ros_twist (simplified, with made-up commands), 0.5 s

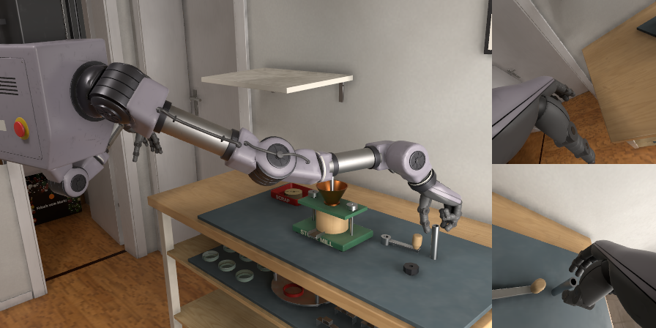R 540 -742 100, 0 0 -100, 78 -63 0, 36, tips 15 22 124, 23 72 125, 5 72 125, -11 40 67, -27 38 59. L 556 281 150, 0 0 -100, -100 0 0, 96, tips 15 12 123, 26 -105 124, 5 -106 125, -16 -106 122, -40 -102 103. Base. Camera -636 -1012 641, 77 55 -30, 57 -82 -5

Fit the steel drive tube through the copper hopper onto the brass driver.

right_twist: {linear: {x: 0.000, y: 0.000, z: 0.000}, angular: {x: 0.00, y: 0.00, z: 0.00}}
right_gripper: {position: 0.022}
right_thumb: {thumb_x: 0.000, thumb_y: 0.016, thumb_z: 0.000}
right_index: {index_x: -0.002, index_y: -0.019, index_z: 0.001}
right_middle: {middle_x: 0.000, middle_y: -0.016, middle_z: 0.000}
right_ring: {ring_x: 0.000, ring_y: 0.000, ring_z: 0.000}
right_little: {little_x: 0.000, little_y: 0.000, little_z: 0.000}
left_twist: {linear: {x: 0.000, y: 0.000, z: 0.000}, angular: {x: 0.00, y: 0.00, z: 0.00}}
left_gripper: {position: 0.096}
left_thumb: {thumb_x: 0.000, thumb_y: 0.000, thumb_z: 0.000}
left_index: {index_x: 0.000, index_y: 0.000, index_z: 0.000}
left_middle: {middle_x: 0.000, middle_y: 0.000, middle_z: 0.000}
left_ring: {ring_x: 0.000, ring_y: 0.000, ring_z: 0.000}
left_little: {little_x: 0.000, little_y: 0.000, little_z: 0.000}
cmd_vel: {linear: {x: 0.000, y: 0.000}, angular: {z: 0.000}}
